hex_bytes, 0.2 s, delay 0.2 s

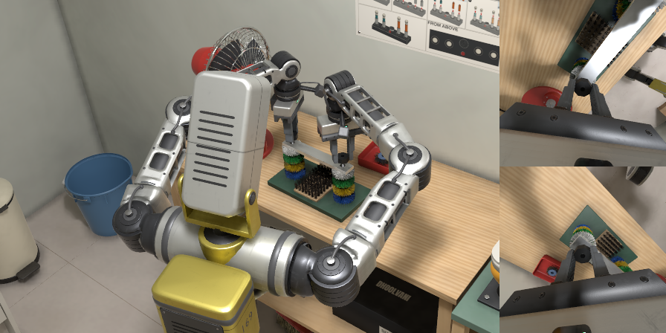R 111 1091 1388, 0 100 -1, -98 0 -20, 29. L -12 1092 1507, 0 100 0, -36 0 -93, 29. Base. Camera 1247, -7 62 78, 99 11 0

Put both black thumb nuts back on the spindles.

800801846800800800D43802801843800800800D47800800800
